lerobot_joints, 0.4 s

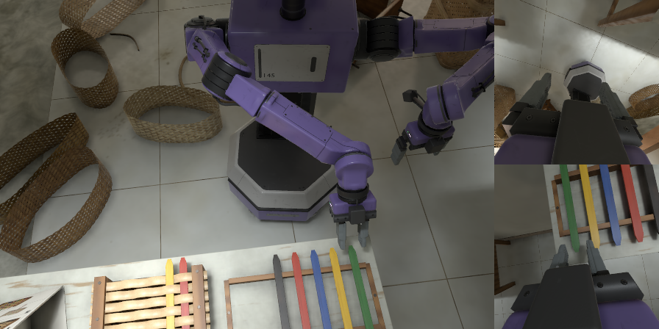R joints 121 -15 59 62 -58 -67 84, 606 150 858, 56 9 -82, 16 -99 0, 38. L joints 156 74 45 122 72 122 -161, 388 312 899, 0 0 -100, 30 -95 0, 94. Torso joints 549. Base. Camera 938 -30 1835, -47 -7 -88, -6 100 -5
{"right_j1.pos": 120.9, "right_j2.pos": -14.6, "right_j3.pos": 59.0, "right_j4.pos": 61.6, "right_j5.pos": -57.9, "right_j6.pos": -66.9, "right_j7.pos": 83.9, "right_grip.pos": 40, "left_j1.pos": 155.8, "left_j2.pos": 73.7, "left_j3.pos": 45.2, "left_j4.pos": 122.4, "left_j5.pos": 71.5, "left_j6.pos": 121.8, "left_j7.pos": -161.1, "left_grip.pos": 100, "t1.pos": 548.8, "forward.pos": 0.0, "left.pos": 0.0, "turn_left.pos": 0.0}

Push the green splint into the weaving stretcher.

{"right_j1.pos": 120.7, "right_j2.pos": -15.6, "right_j3.pos": 58.9, "right_j4.pos": 60.5, "right_j5.pos": -57.8, "right_j6.pos": -66.7, "right_j7.pos": 83.8, "right_grip.pos": 40, "left_j1.pos": 155.8, "left_j2.pos": 73.8, "left_j3.pos": 45.2, "left_j4.pos": 122.4, "left_j5.pos": 71.5, "left_j6.pos": 121.8, "left_j7.pos": -161.1, "left_grip.pos": 100, "t1.pos": 548.7, "forward.pos": -0.2, "left.pos": 0.0, "turn_left.pos": 0.0}
